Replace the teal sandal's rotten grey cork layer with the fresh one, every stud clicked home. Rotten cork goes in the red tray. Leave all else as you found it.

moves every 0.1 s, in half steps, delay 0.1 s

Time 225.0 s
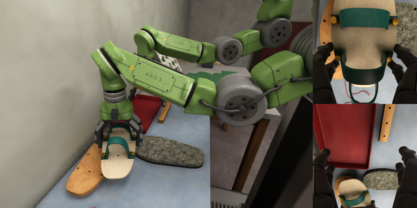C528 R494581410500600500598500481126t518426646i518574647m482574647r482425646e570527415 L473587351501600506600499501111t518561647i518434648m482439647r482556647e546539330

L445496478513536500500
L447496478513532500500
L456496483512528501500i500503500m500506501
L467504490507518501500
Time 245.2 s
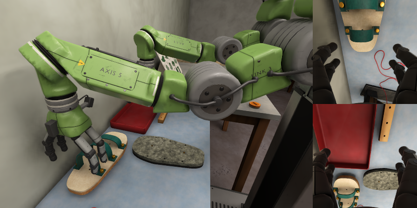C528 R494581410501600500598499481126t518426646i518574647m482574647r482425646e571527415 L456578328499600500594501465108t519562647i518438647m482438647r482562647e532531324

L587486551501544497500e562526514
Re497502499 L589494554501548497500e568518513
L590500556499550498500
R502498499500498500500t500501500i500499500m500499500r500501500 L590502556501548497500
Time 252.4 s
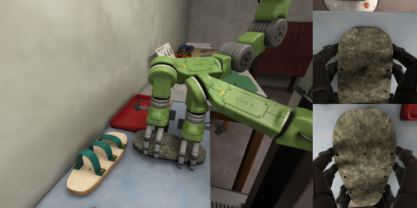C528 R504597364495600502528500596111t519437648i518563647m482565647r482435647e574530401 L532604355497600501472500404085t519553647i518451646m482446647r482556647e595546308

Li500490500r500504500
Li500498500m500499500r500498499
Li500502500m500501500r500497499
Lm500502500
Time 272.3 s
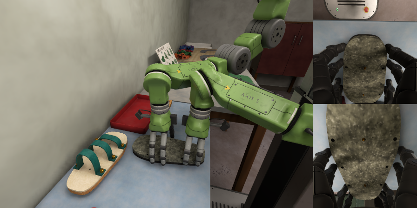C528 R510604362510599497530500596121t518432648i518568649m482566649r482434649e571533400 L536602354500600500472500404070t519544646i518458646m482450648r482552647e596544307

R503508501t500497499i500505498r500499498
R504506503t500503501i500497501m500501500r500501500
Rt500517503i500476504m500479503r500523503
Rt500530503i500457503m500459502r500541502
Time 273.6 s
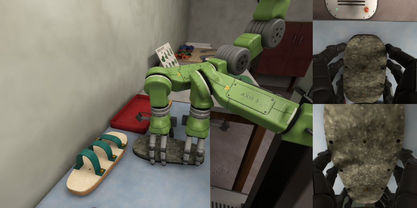C528 R510606362510599497530500595116t518434647i518566648m482561649r482440649e571533400 L535601355500600500472500404070t519544646i518458646m482450648r482552647e596544307

R503508501 L500494500
hold
R504510503 L501494502
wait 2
R504512503 L501492502
hold
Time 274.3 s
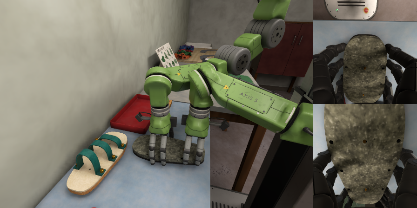C528 R510606362510599497530500595116t518435647i518566648m482561649r482440649e571533400 L535601355501600500472500404070t519544646i518458646m482450648r482552647e595544307

R504514503 L500490500
R504516503
R504518503 L501490502499500498500
R504520503 L501490502
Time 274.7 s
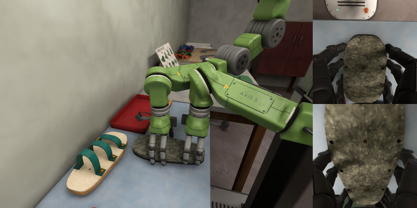C528 R510606362509599497530500595116t518435647i518567648m482561649r482441649e571533400 L535601354501600500472500404069t519544646i518458646m482450648r482552647e595544308

hold
hold
L500488500
L498486501
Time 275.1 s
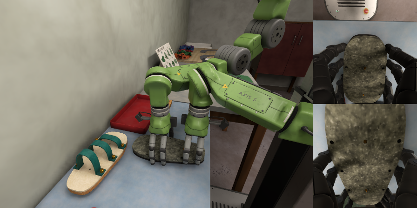C528 R510606362509600497530500595115t518436647i518567648m482562649r482441649e571533400 L535600355501600500472500404069t519544646i518459646m482450648r482552647e595544308

hold
hold
R505522504
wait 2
L501488502500500500500
L499486503
L499486503499498498500
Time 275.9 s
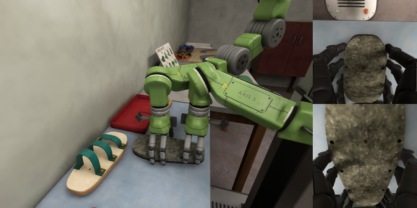C528 R510605362509600497530501595115t518436647i518567648m482562648r482441649e571533400 L535600355502600499471500404069t519544646i518459646m482450648r482552647e594544308

L499484503
L498486501500500500500
R505524504502500499500
hold
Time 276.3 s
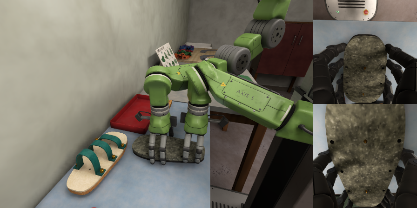C528 R510605362509600496530501595115t518436647i518567647m482562648r482442648e571533400 L535599355503600499472500404069t519544646i518459646m482450648r482552647e594544309

hold
R505526504
R505528504
Li500540489m500538495
hold
hold
R505528504
R506530506
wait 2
R505532504
R505534504
hold
R506532506
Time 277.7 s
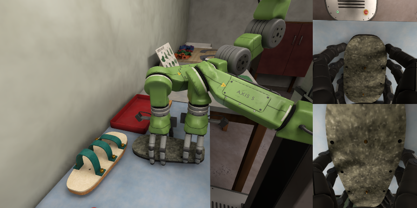C528 R510606362508600497530501595115t518437647i518568647m482562648r482442649e571533400 L535599355503600499472500404069t519544646i518459647m482450648r482552647e594544309

hold
hold
R506534506
R506536506
hold
hold
R506538506
R506540506
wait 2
R507528508 L501490502
R507518508 L501492502501500502500
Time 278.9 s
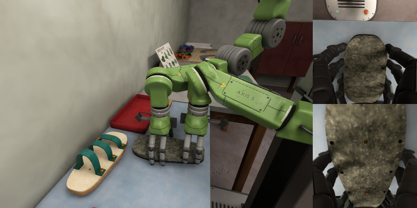C528 R510606362508600497530501595115t518437647i518568647m482562648r482443649e571533400 L535600355503600499472500404069t519545646i518459647m482450648r482552647e594544309

R507510508 L503496501
R506504506t500522503i500464504m500467502r500530501 L503500501
R506502506t500508502i500488503m500489502r500511502
Rt500501500i500501500m500501500r500501500 L504500500
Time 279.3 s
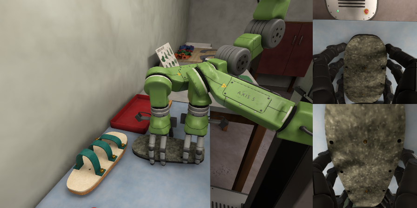C528 R510606362509600497530500596117t518435647i518567647m482562648r482441649e572533400 L535600355502600500472500404069t519544646i518459647m482450648r482552647e594544308

R506500503t499500500i500502500m500502500r500501500
R504496503t500500501i500502500m500502500r500501500
Rt500500501i500502501m500502501r500500501
Rt500495501i500502501m500505501r500494501
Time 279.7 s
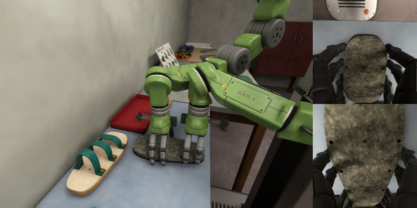C528 R510605362510600497530500595124t518432647i518571647m482565648r482438648e572533400 L535600355502600500472500404069t519544646i518459647m482450648r482552647e595544308

R503498501t500493500i500502500m500506499r500490500 L502500499
Rt501494499m500505498r500490498
Rt501498499i500501499m500504498r500495498
R503498501t500501500
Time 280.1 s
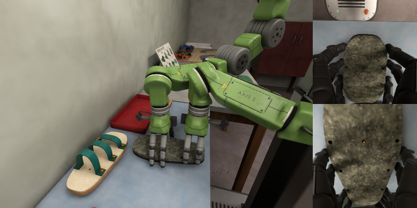C528 R510605362510599497530500595126t518425647i518573647m482572647r482427647e572533400 L535600355502600500472500404069t519545646i518459647m482450648r482552647e595544308

R500486500501500502500t500501500 L503500501
R496470502500500504500m500501500 L503502501501500502500
R496464505500508504500m500501500r500499500 L503504501500500504500
R497466506502520504500 L504508500501500506500
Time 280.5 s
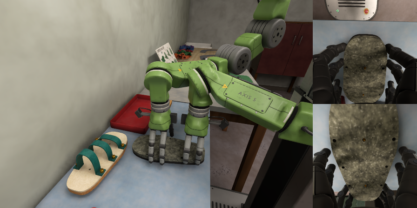C528 R509600363507600497532500595126t518426647i518574647m482574647r482426647e573532401 L535601355501600500472500404069t519545646i518459647m482450648r482552647e595544307

R495476507504536503500 L504510500501500506500
R494488510504548503500 L504512500502500508500
R495494512504556503500 L504510500502500508500
R495496512504562503500 L504508500503500505500
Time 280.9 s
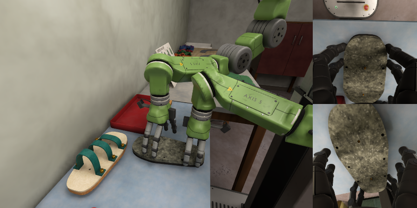C528 R508597365505600498562499579126t518426647i518574647m482574647r482426647e573533402 L536603354496600501472500404069t519545646i518459647m482450648r482552647e598544305

R495494512504564503500 L503508501502500504500
R495494512502562504500 L503506501500500504500
R495496512502562504500
R495494512504564503500
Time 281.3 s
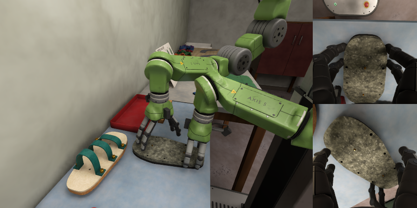C528 R506596367501600498591499541126t518426647i518574647m482574647r482426647e574534403 L536605354493600502472500404069t519545646i518459647m482450648r482552647e599544303

R499496510502562504500
R504498507497562504500
R509500504493564504500
R513502500490562503500
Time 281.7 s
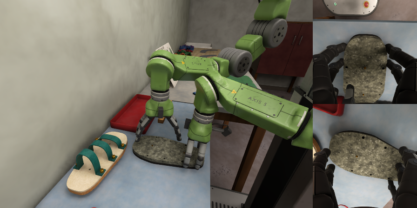C528 R506595368498600497600502494126t518426647i518574647m482574647r482426647e577537404 L536605354493600502472500404069t519545646i518459647m482450648r482552647e599544303

R515504499488562504500
R515502499487562505500
R515502499488560504500
R515502499490556503500
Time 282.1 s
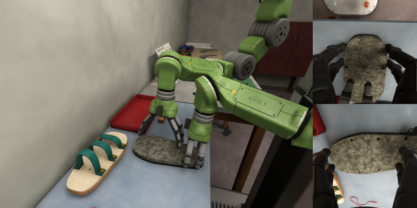C528 R509596368492599490586502450126t518426647i518574647m482574647r482426647e583541407 L536605354493600502472500404069t519545646i518459647m482450648r482552647e599544303

R512504501490546503500
R509502500492534502500
R504500500496520502500
hold
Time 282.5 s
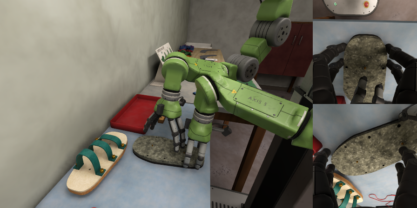C528 R510597368488599488570500429126t518426647i518574647m482574647r482426647e587543409 L536605354493600502472500404069t519545646i518459647m482450648r482552647e599544303

hold
R506504499
R510510497
R512512498
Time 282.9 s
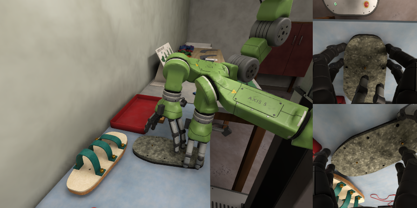C528 R511598367487599488570500428126t518426647i518574647m482574647r482426647e588543409 L536605354493600502472500404069t519545646i518459647m482450648r482552647e599544303

R511510499
R506508499
R504508500
R503508501
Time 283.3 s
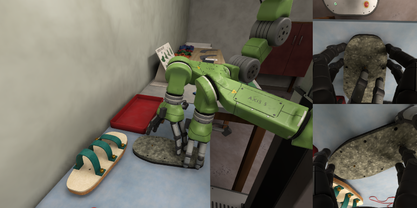C528 R513600367487599488570500429126t518426647i518574647m482574647r482426647e589544410 L536605354493600502472500404069t519545646i518459647m482450648r482552647e599544303

R501508502501500502500
R501506502
hold
hold
R504506503
